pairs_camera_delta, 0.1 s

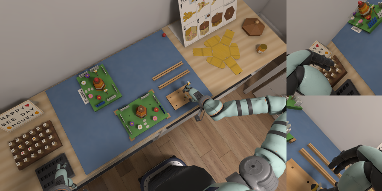R 233 -2 1037, -16 6 99, -50 -87 -3, 39, tips 13 14 105, 20 65 105, 5 65 105. L -291 317 786, 0 32 95, 53 80 -27, 81, tips 13 10 103, 18 -89 104, 3 -89 105. Base. Camera 1098, 0 -32 -95

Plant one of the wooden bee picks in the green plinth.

R: position x=+3 y=+0 z=+7 rotation rx=-0.1 ry=+0.0 rz=+0.0 grip=+1 thumb thumb_x=-1 thumb_y=-1 thumb_z=+0 index index_x=+0 index_y=-1 index_z=+0 | L: position x=-1 y=+0 z=+0 | base forward=+0 left=+0 turn_left=+0.0
